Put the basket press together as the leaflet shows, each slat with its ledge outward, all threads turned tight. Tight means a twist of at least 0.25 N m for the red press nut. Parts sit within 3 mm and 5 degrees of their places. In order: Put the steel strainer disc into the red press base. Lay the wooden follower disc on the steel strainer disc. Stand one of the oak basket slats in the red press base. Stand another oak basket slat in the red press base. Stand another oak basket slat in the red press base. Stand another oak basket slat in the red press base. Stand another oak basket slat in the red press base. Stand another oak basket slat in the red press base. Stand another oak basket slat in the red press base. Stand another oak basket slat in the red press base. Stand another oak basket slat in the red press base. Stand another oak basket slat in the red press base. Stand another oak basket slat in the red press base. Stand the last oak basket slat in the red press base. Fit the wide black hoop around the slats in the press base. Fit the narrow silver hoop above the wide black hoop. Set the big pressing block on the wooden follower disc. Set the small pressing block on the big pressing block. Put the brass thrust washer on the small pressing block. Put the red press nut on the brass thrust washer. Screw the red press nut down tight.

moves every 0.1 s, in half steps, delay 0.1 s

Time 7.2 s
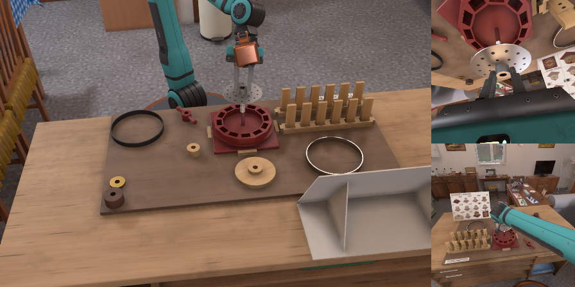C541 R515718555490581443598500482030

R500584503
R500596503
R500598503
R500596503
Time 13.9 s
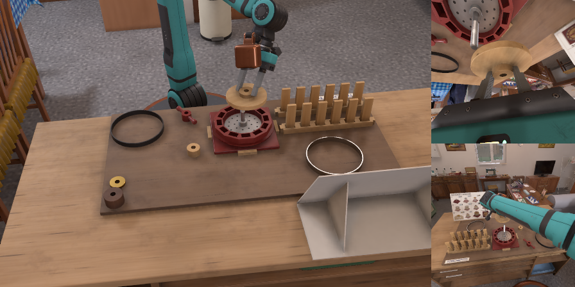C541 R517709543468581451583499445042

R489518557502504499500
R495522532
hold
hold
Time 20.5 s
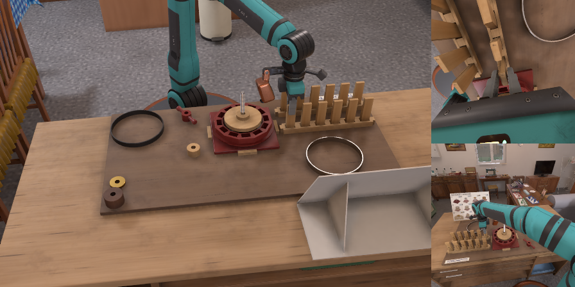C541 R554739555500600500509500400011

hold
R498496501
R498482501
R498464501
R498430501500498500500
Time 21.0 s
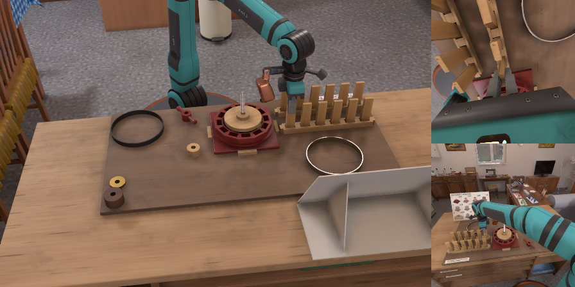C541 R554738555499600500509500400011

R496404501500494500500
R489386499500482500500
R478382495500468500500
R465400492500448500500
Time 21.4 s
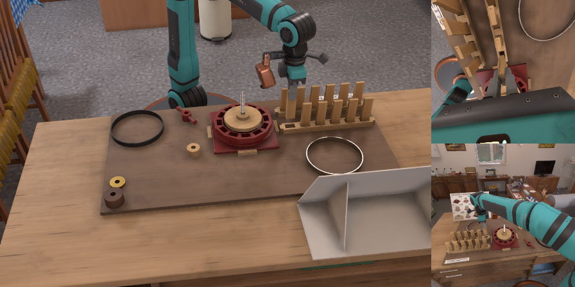C541 R553722554499600500515500401011

R454424488500432500500
R446456484500418500500
R444478484500412500500
R442494482500410500500
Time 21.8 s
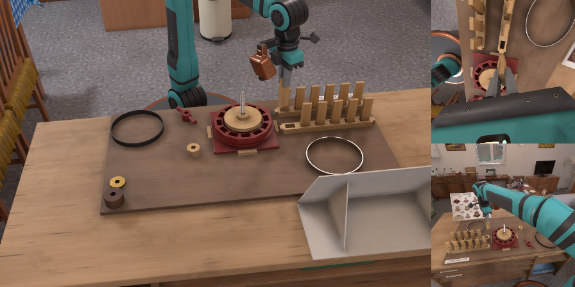C541 R547711552500600500547500412011

R442498482500410500500
R442500482500410500500
R441500483500410500500
R441500483500410500500
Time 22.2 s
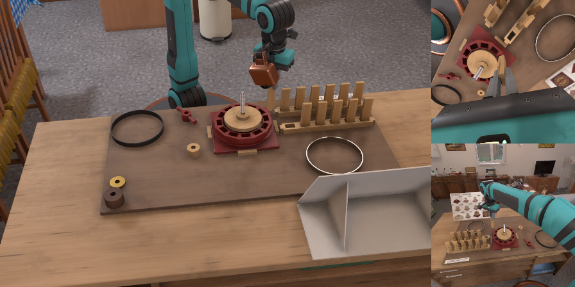C541 R537711548500600500589500454011

R441500483499410498500
R442502482499410498500
R442502482500410500500
R442502482498410501500
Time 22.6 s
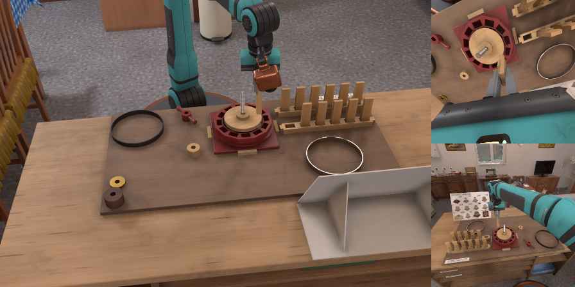C541 R527711545500600500600500506011

R442500482498410501500
R441502483498410501500
R444506484500410500500
R444520484500414500500
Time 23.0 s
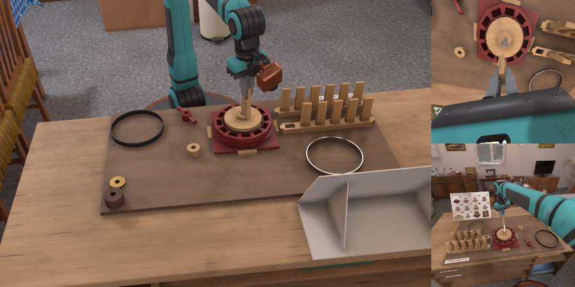C541 R517712542500600500583500556011

R449534484500420500500
R457550488500434500500
R468558492500450500500
R481550495498470501500
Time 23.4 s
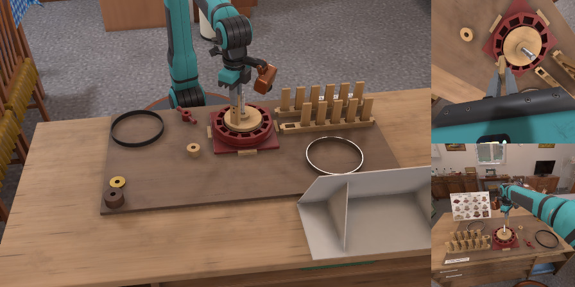C541 R509719540500600500551500586011

R490536500
R496518501
R498506501500498500500
R498500501
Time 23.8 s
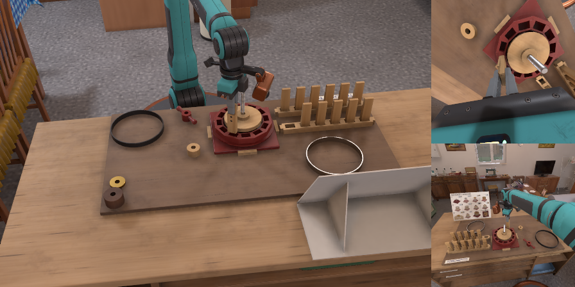C541 R507725539500600500542501591011

hold
hold
R501500502
R503504498
R503510498
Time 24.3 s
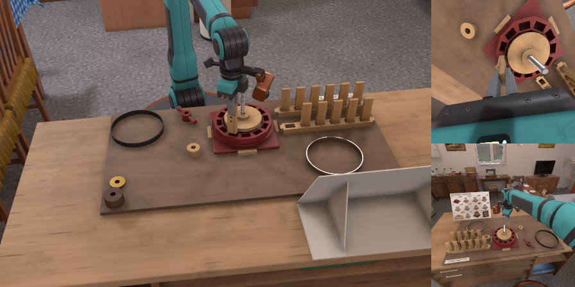C541 R507725539500600500542500591011

R502518499
R500522503
R500526503
R500526503
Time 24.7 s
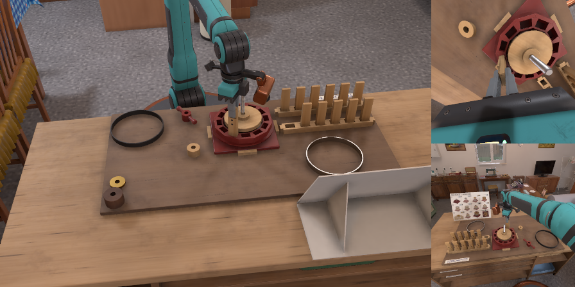C541 R508728538500600500542500591011

R498522501
R498514501499500498500
hold
hold
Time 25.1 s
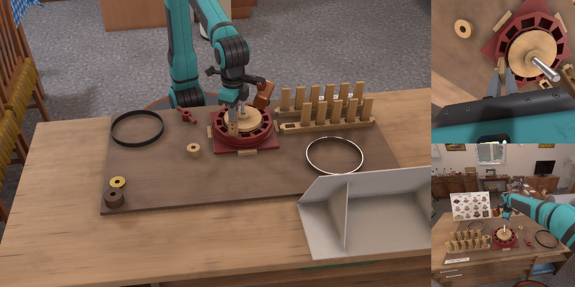C541 R508732538500600500542500591011

hold
R498502501500500500513
hold
hold
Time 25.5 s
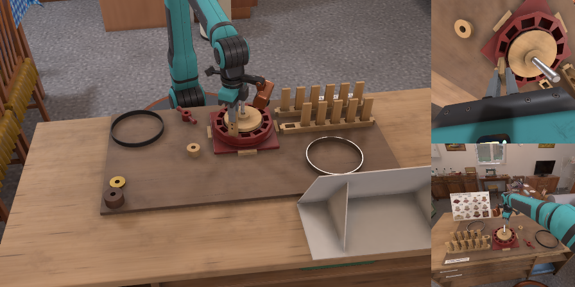C541 R508732538500600499542500591023

R500498503
R500494503
R500484503
R500466503
R500436503
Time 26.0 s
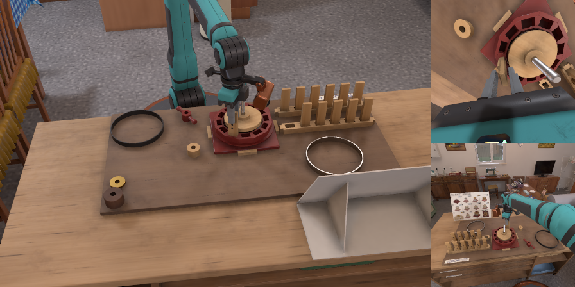C541 R508732538500600499542501591024

R500408503500498500500
R507390509500496500500
R518384519500492500506
R537404537500488500500
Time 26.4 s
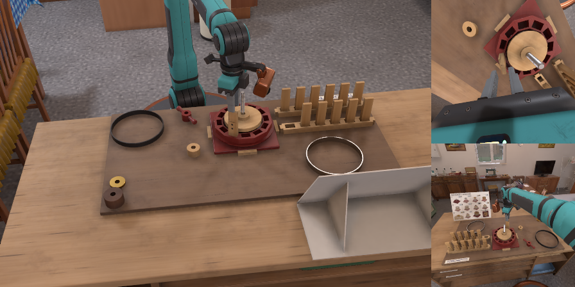C541 R508719539500600499541501591024

R555432553500480500500
R575474568500474500500
R586506580500470500500
R593532585503470500500
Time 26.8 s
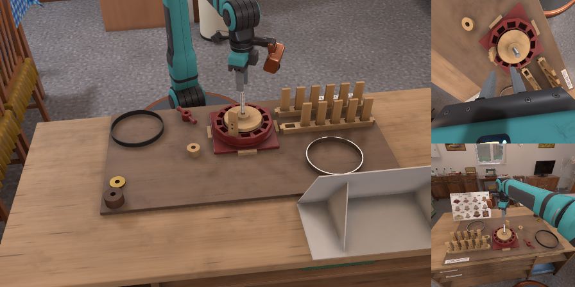C541 R517706546500600499532501595030

R593544585502468499500
R593552585502468499500
R591554586502468499500
R589556583502470499500
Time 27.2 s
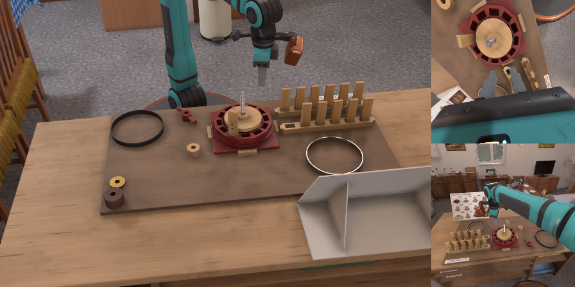C541 R533713560500600499514501599030

R582558578502472499500
R569558565502476499500
R554554552502480499500
R535542534
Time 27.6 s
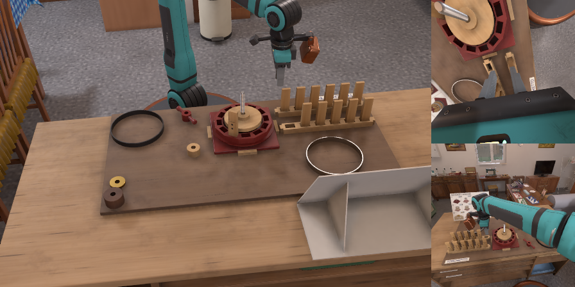C541 R546721571499600500498500600030

R519530521
R507516509499498498500
hold
hold
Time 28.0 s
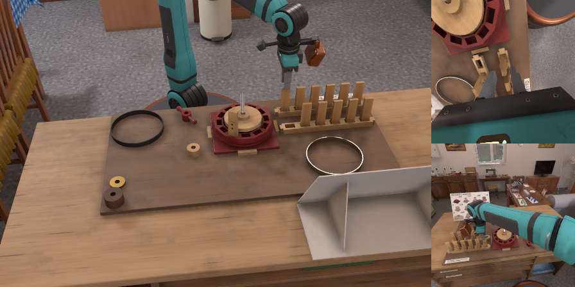C541 R552729577500600500492500600030

hold
R498522501500498500500
R500544503
R500554503
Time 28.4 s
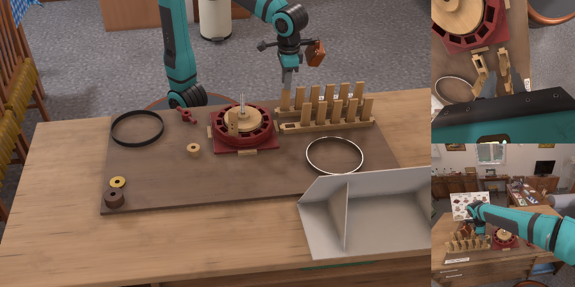C541 R552730577500600499491500600030

R498546501
R498528501
R498514501502500499470
R498504501
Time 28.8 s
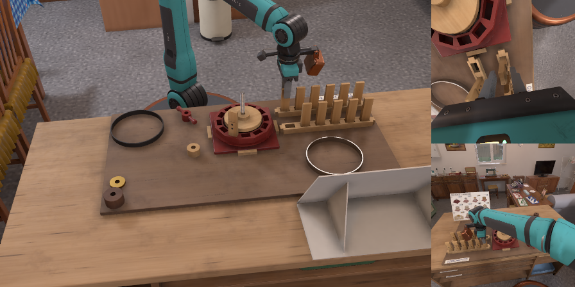C541 R552738577499600500490500600030

hold
hold
R498496501
R498484501
R498466501
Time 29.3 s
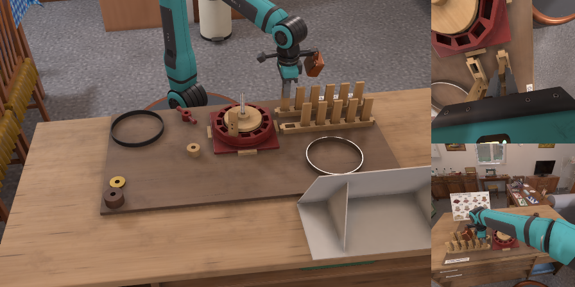C541 R552739577500600501490499600011

R497436502
R497408502498504501500
R493390498498514501500
R488384492500526500500
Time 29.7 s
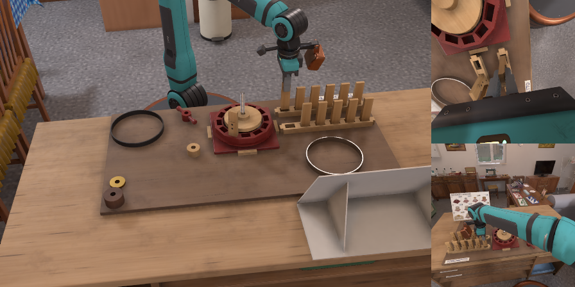C541 R552733577500600500490500600011

R481398482500546500500
R474418474500562500500
R469446468500574500500
R467470465500580500500
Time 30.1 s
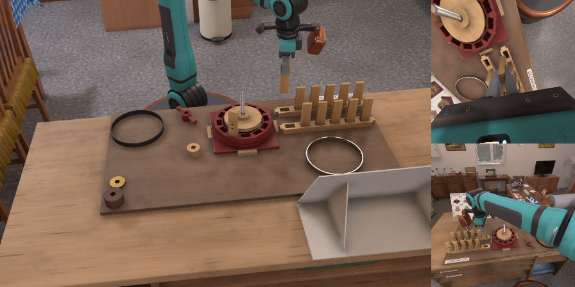C541 R550714575500600500509500600011

R466486463500584500500
R466494463498586501500
R464496465498586501500
R464498465498586501500
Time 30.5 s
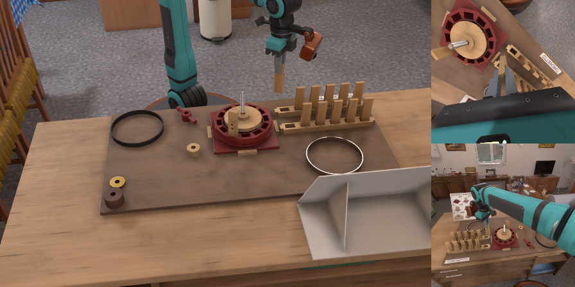C541 R545709569500600501553499585011

R464496465498586501500
R466496463498586501500
R466496463500584500500
R464496465499584498500
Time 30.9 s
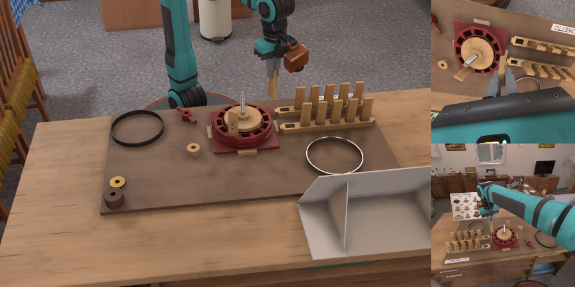C541 R539709561500600500591500542011

R464496465497586500500
R464496465498586501500
R466496463498586501500
R466498463500586500500
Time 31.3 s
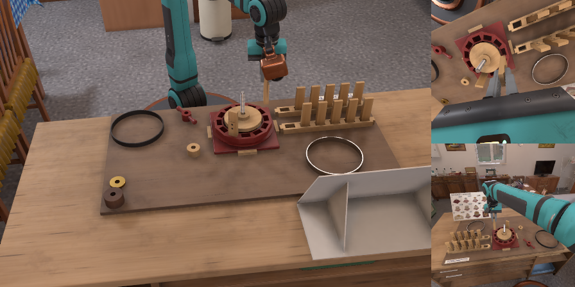C541 R533709555500600500600500492011

R466498463500586500500
R464498465500584500500
R464496465500584500500
R464498465500586500500
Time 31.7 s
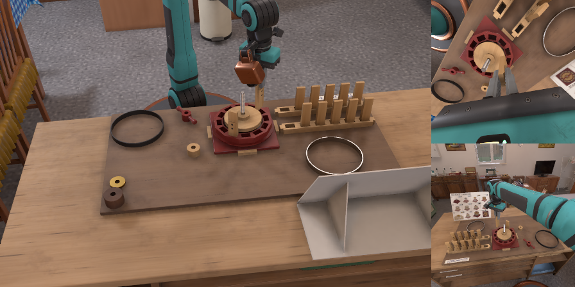C541 R527709548500600500583500444011

R466502463498586501500
R466510463498584501500
R468530466500578500500
R472550471500568500500
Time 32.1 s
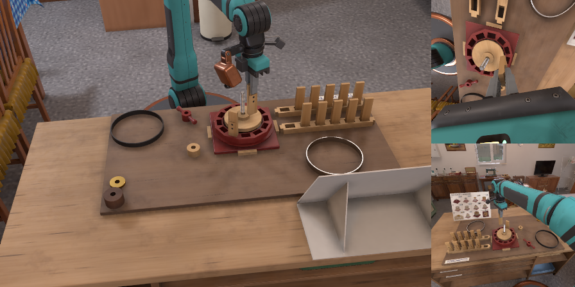C541 R521710542500600500546500411011

R478566479500552500500
R484570487500536500500
R492556493500520500500
R494538499
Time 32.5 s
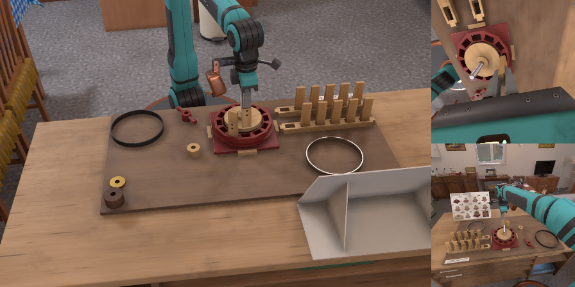C541 R517720538500600500513500401011

hold
hold
hold
hold
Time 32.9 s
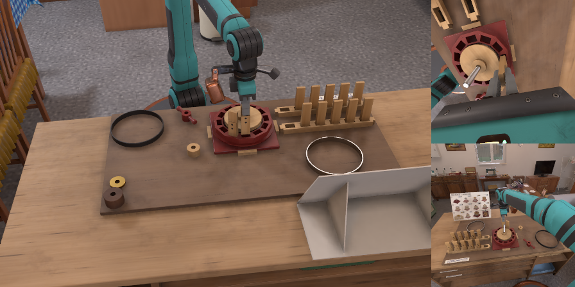C541 R517725537500600500509500400011

R500506500
R500516500
R500524500
R500526503
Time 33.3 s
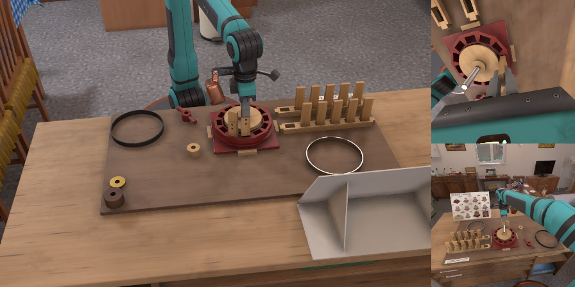C541 R517727537500600500509500400011

R500526503
R500526503
R498516501
hold
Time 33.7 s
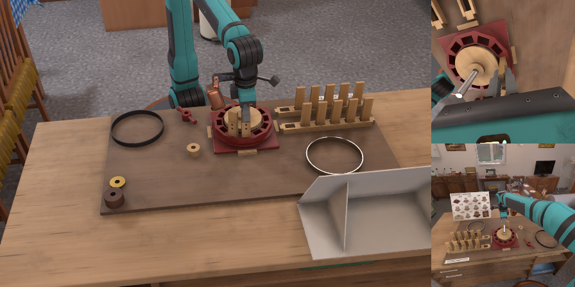C541 R517732537500600500509500400011

hold
R497500502498500501513
hold
hold
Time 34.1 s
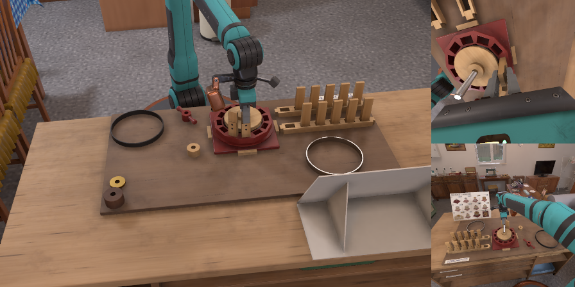C541 R517732537500600500509500400024

hold
R500496503
R500482503
R498464501
R498432501
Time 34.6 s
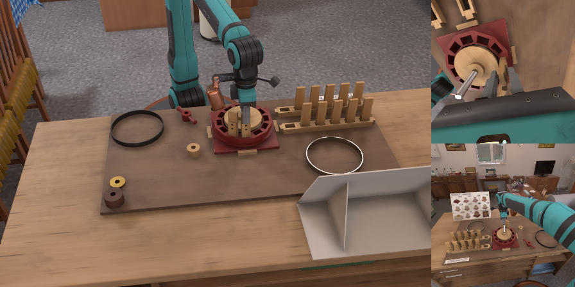C541 R517732537500600499509499400024

R501404502
R510386513
R521384524502500499506
R544406542
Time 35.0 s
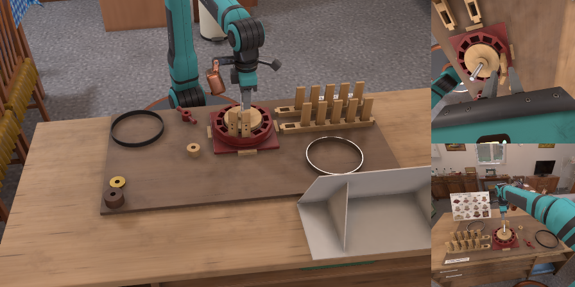C541 R518716538500600499509499400024

R563436557
R581478573
R592512583500500500500
R597536589
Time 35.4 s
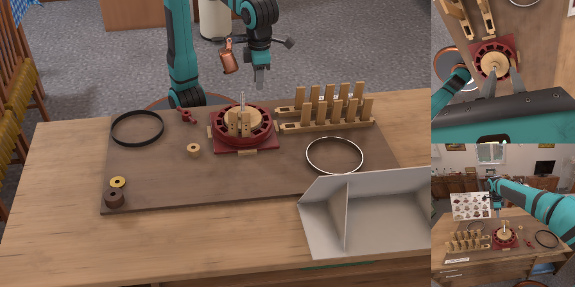C541 R527706546500600500509500400030

R597546589
R597550589
R597552589
R594556586
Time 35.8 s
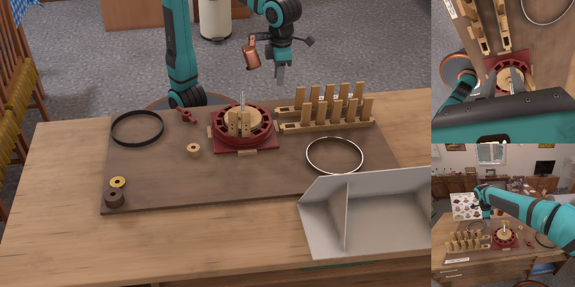C541 R546714562499600499509499400030

R589558583
R574558571
R558554556
R537542537
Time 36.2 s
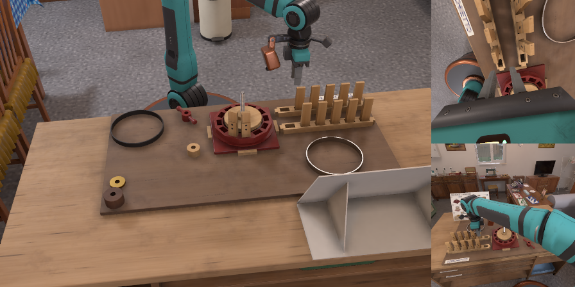C541 R561724575499600499509499400030

R520530522
R509516511
hold
hold
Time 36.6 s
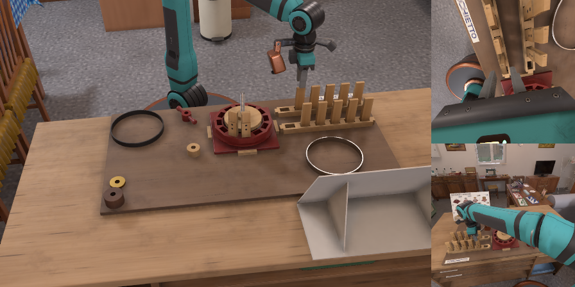C541 R565729578500600500509500400030

hold
hold
R498522501
R498544501
R500554500
